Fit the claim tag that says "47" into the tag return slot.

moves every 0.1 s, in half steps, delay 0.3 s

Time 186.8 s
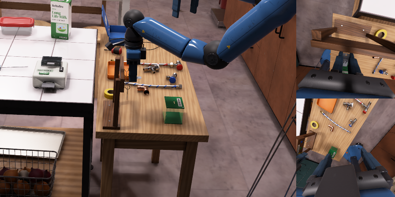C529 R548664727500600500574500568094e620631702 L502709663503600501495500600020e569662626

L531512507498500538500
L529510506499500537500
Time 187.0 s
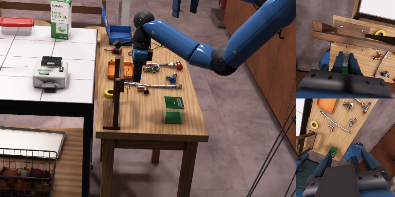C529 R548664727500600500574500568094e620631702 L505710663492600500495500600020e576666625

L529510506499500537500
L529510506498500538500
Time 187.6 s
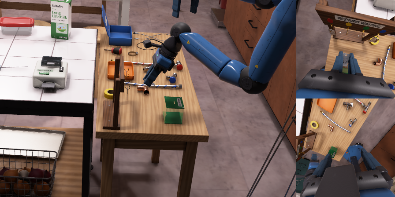C529 R548664727500600500573500568094e620631702 L515713665452588498495500600020e600677616

L531506507499500537500
L531506507496500537500
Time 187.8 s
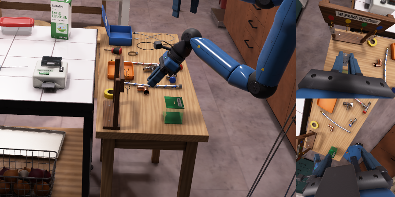C529 R549664727500600500573500568094e620631702 L518714666440580497495500600020e607679612

L533506508496500537500
L534506506498500538500
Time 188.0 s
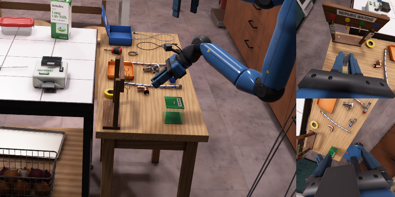C529 R549664727500600500574500568094e620631702 L522715667429570496495500600020e612679608

L534506506498500538500
L534506506499500537500
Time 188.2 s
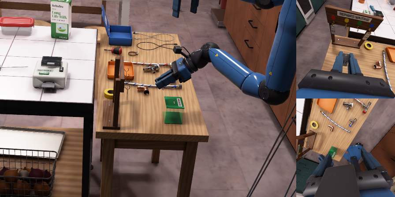C529 R549664727500600500574500568094e620631702 L525715668420559495494500600020e616680604

L531506507497500536500
L529504506496500537500
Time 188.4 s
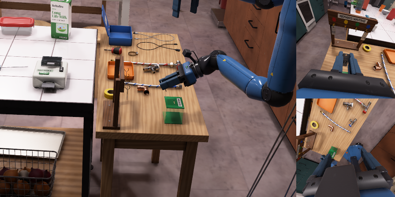C529 R549664727500600500574500568094e620631702 L529716669412547495494500600020e617680602

L527504505498500538500
L525506506498500534500
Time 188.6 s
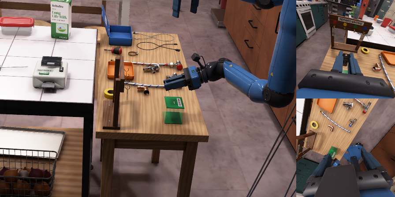C529 R549664727500600500574500568094e620631702 L533717669406534495495500600020e618680600

L525516506498500527500
L523526505500500519500
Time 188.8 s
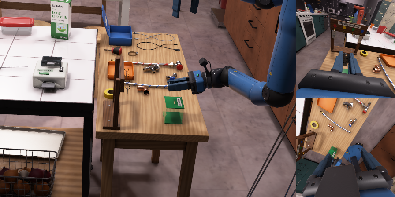C529 R549664727500600500574500568094e620631702 L536717670402520495495501600020e618680601

L514526504500500512500
L504522500
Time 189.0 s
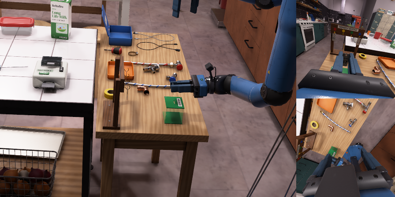C529 R549664727500600500574500568094e620631702 L539718671400508495495501600020e617680603

L500514500499500502500
L499508497
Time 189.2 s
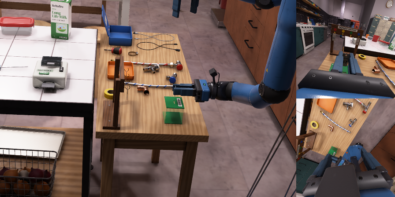C529 R549664727500600500574500568094e620631702 L541721671400501495495500600020e616680607

hold
L500500500
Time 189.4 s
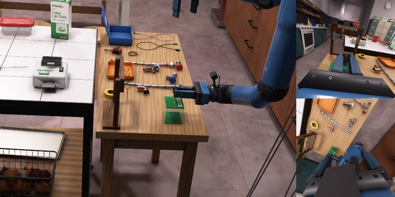C529 R549664727500600500574500568094e620631702 L541723671400500495495500600020e616679609

hold
hold
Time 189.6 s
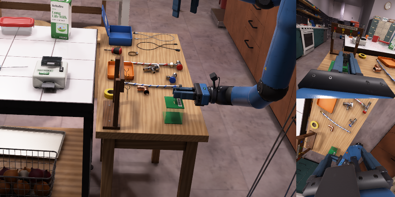C529 R548664727500600500574500568094e620631702 L541724671400500495495501600020e615679610

hold
L500502500
L502506501
L502508501
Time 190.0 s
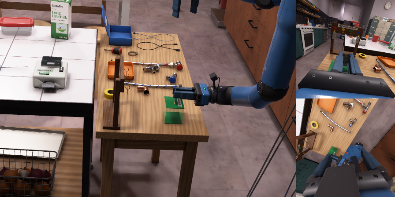C529 R549664727500600500573500568094e620631702 L541724671400500495495501600020e615679610

L500510500
L500510500
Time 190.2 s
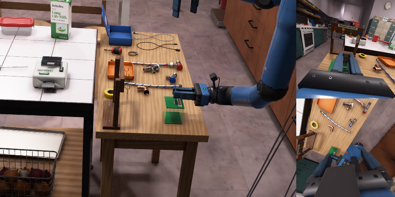C529 R549664727500600500574500568094e620631702 L541725671400500495495501600020e615679610

L500510500
L500510500
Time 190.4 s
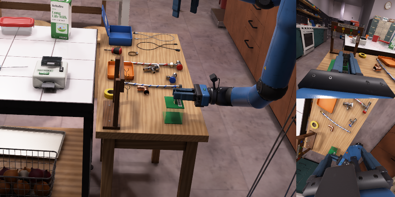C529 R549664727500600500574500568094e620631702 L541726671400500495495501600020e615679611

L500510500
L500508500
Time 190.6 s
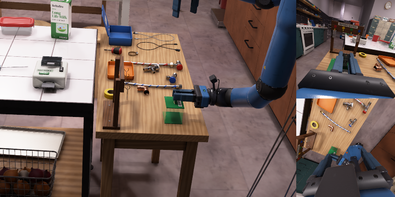C529 R549664727500600500574500568094e620631702 L541727671400500495495501600020e615679612

L500510500
L501510498
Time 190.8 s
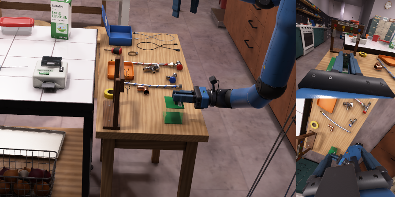C529 R549664727500600500574500568094e620631702 L541728671400500495495501600020e615679613

L501510498
L502506501
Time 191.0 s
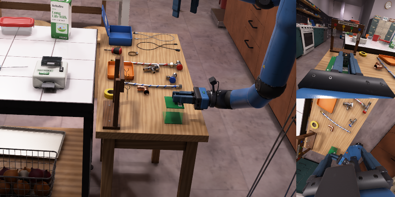C529 R548664727500600500574500568094e620631702 L541729671400500495495501600020e614679614

hold
L500500500
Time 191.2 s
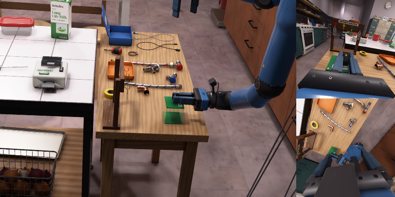C529 R549664727500600500574500568094e620631702 L541730671400500495495501600020e614679615

hold
hold
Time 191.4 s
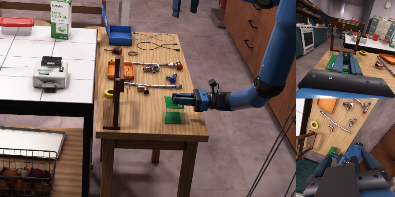C529 R548664727500600500574500568094e620631702 L541731671400500495495501600020e614679615

L500500500502500501520
hold
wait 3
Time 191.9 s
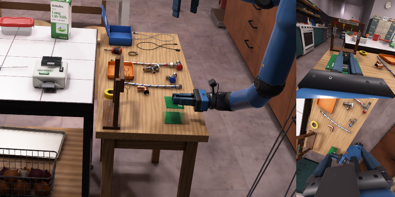C529 R549664727500600500574500568094e620631702 L541731671400499495495500600020e614679616

hold
L503494499
